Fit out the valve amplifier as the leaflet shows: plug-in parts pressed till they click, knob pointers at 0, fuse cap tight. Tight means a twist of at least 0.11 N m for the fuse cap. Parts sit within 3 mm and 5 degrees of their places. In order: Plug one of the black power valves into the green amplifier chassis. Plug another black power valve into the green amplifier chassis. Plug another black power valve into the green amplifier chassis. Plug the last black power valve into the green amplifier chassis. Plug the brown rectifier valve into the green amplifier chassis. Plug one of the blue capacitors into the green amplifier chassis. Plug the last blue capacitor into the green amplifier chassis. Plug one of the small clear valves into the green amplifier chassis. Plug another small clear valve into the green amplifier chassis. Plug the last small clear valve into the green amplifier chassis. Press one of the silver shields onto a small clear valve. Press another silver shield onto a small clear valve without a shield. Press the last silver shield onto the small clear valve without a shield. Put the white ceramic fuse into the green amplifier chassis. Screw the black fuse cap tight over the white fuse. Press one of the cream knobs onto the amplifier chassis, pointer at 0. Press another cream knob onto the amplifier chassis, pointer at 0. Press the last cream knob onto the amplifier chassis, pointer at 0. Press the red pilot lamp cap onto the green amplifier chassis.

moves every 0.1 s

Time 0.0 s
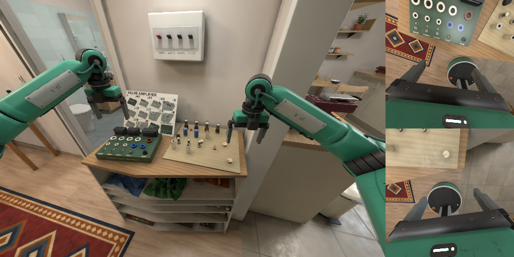C534 R550582344501600500600499497110e623565303 L415566365499600500600501496110e364549297 E502534

R500499499 L501499499
B502498496
B506494485
L502499499 B512488471
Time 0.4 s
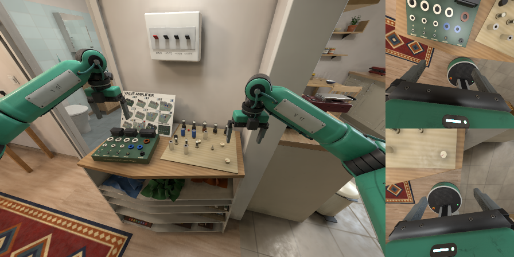C534 R550581345501600500600499497110e622565305 L415566366500600500600500496110e364549296 E502534

B517483457
B522477445
R503500499 B526473434
B529470428
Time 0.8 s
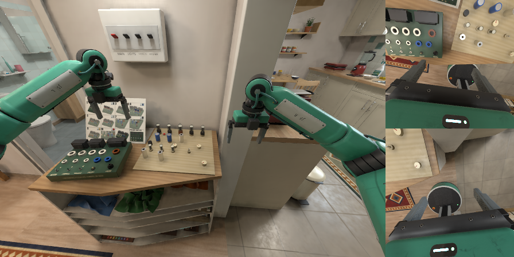C534 R550582345501600500600499497110e619565305 L415566366500600500600500496110e361549292 E502534

L501498498 B529469424
B529468425
B528470428
B526473435
